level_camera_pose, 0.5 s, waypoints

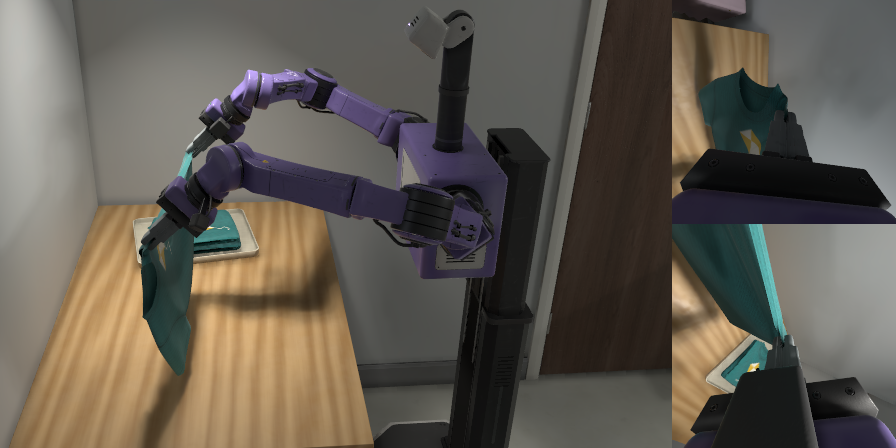R -309 666 1658, -71 70 1, -70 -71 0, 4. L -314 667 1223, -72 70 0, -70 -72 1, 4. Base. Camera 1069, 1 46 89, 100 -3 0
R423667664429570501430429500004 L422667556428570500430428501004 B500500500

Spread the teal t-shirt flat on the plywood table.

R395668667422563496437422496002 L402669559423563495437423497000
